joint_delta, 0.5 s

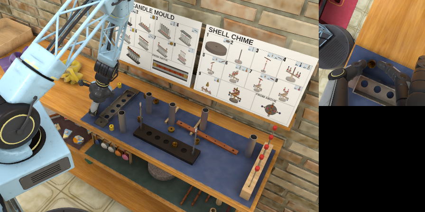R joints -11 54 23 124 -10 10 -8, 435 324 37, -22 22 -95, 71 70 0, 27, tips 0 -26 176, 30 123 158, 0 24 178, -30 123 158. Torso joints 593. Camera 79 -702 1078, 42 58 -70, 82 -57 1

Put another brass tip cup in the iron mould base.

R500499500500500500500476t500515495i500492506m500477492r500492506
